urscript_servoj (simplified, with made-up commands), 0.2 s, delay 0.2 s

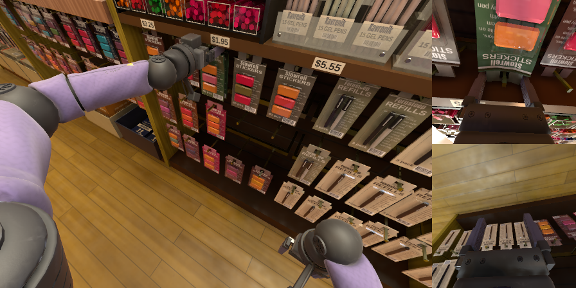R joints 43 17 -45 102 28 -104 48, 373 -59 444, 0 0 -100, 0 100 0, 68. L joints 88 75 -71 93 -12 -22 97, 592 360 753, 100 8 -1, -8 100 0, 59. Torso joints 25. Camera 200 48 936, 53 40 -75, 59 -80 0
right: servoj([0.7553, 0.2985, -0.7817, 1.7780, 0.4871, -1.8232, 0.8375])
right: rq_move(0)
left: servoj([1.5391, 1.3038, -1.2406, 1.6225, -0.2160, -0.3832, 1.6919])
left: rq_move(32)
set_torso([0.025])

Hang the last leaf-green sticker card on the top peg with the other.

left: rq_move(0)
